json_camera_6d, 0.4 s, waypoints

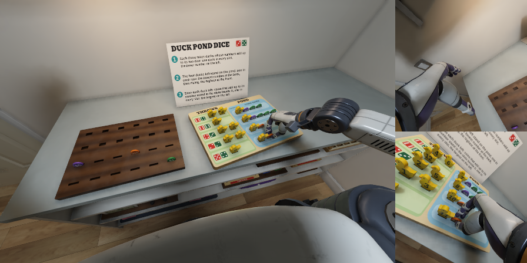R 310 6 555, 0 62 78, -32 -74 59, 11, tips 14 31 125, 23 56 127, 6 59 125, -10 43 56, -22 42 52. L -509 -243 283, 0 63 78, 25 75 -61, 96, tips 15 12 123, 21 -106 124, 4 -106 125, -13 -107 122, -28 -104 102. Base. Head -15 51. Camera 1286, 0 -63 -78
{"right": {"position": [0.310, 0.006, 0.555], "rotation": [-0.947, 0.252, -0.200, -0.321, -0.742, 0.588], "gripper": 0.011, "thumb": [0.014, 0.031, 0.125], "index": [0.023, 0.056, 0.127], "middle": [0.006, 0.059, 0.125], "ring": [-0.010, 0.043, 0.056], "little": [-0.022, 0.042, 0.052]}, "left": {"position": [-0.509, -0.243, 0.283], "rotation": [0.968, -0.197, 0.158, 0.252, 0.754, -0.607], "gripper": 0.096, "thumb": [0.015, 0.012, 0.123], "index": [0.021, -0.106, 0.124], "middle": [0.004, -0.106, 0.125], "ring": [-0.013, -0.107, 0.122], "little": [-0.028, -0.104, 0.102]}, "base": [0.000, 0.000, 0.000], "head": [-0.255, 0.893]}

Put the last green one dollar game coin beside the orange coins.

{"right": {"position": [0.277, -0.032, 0.527], "rotation": [-0.947, 0.252, -0.199, -0.321, -0.743, 0.587], "gripper": 0.030, "thumb": [0.015, 0.024, 0.125], "index": [0.024, 0.069, 0.125], "middle": [0.006, 0.069, 0.125], "ring": [-0.010, 0.041, 0.063], "little": [-0.021, 0.038, 0.057]}, "left": {"position": [-0.509, -0.243, 0.283], "rotation": [0.968, -0.197, 0.158, 0.252, 0.754, -0.606], "gripper": 0.096, "thumb": [0.015, 0.012, 0.123], "index": [0.021, -0.106, 0.124], "middle": [0.004, -0.106, 0.125], "ring": [-0.013, -0.107, 0.122], "little": [-0.028, -0.104, 0.102]}, "base": [0.000, 0.000, 0.000], "head": [-0.255, 0.893]}
